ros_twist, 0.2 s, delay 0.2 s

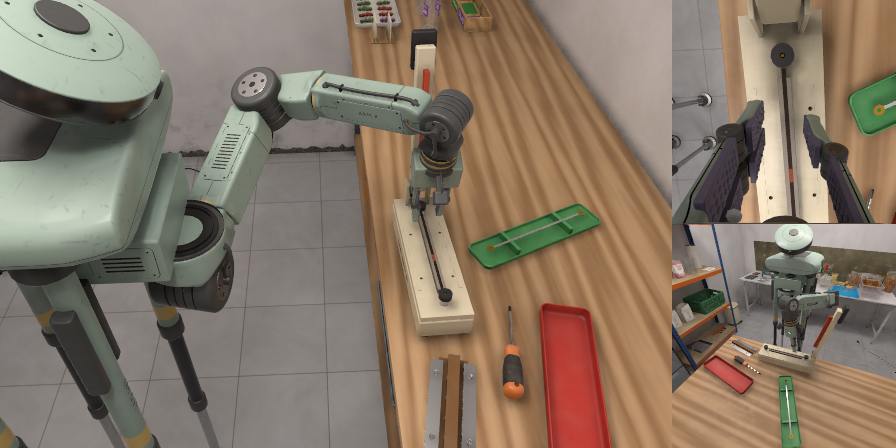R 645 195 137, 0 23 -97, 100 -4 -1, 34. Base. Camera 443 -657 889, 2 73 -68, 100 -4 -1

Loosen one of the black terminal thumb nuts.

twist: {linear: {x: 0.002, y: 0.057, z: 0.000}, angular: {x: 0.04, y: 0.03, z: 0.05}}
gripper: {position: 0.034}
cmd_vel: {linear: {x: 0.000, y: 0.000}, angular: {z: 0.00}}
